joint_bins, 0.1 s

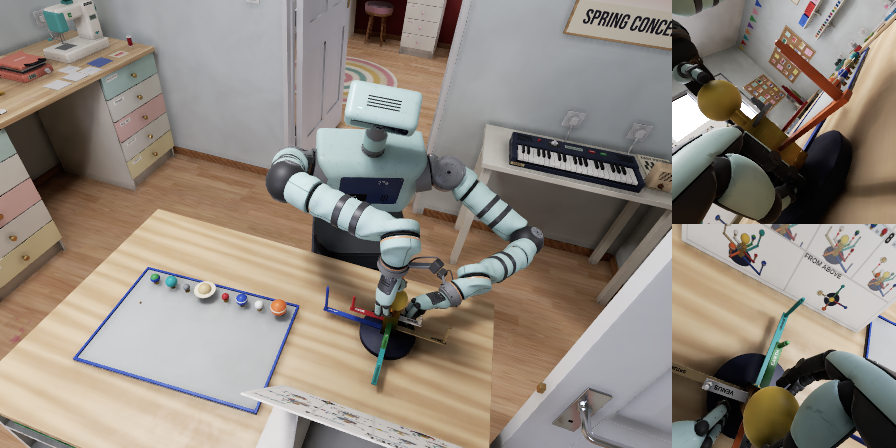R joints 132 37 -97 69 155 -106 135, 560 7 151, -40 41 -82, 57 -58 -58, 58, tips 9 3 104, 20 73 106, 6 72 106. L joints 59 60 -41 113 99 -34 -11, 536 58 28, 22 -51 -83, -32 77 -55, 0, tips 12 -40 100, 21 -41 105, 3 -40 103. Torso joints 133. Base. Camera 1120 -211 888, -74 9 -67, 6 100 7

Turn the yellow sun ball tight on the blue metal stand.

122 124 138 120 123 120 95 185 128 128 128 128 128 128 127 128 128 128 128 128 128 128 128 128 0 128 128 128 128 128 128 128 128 128 128 128 128 128
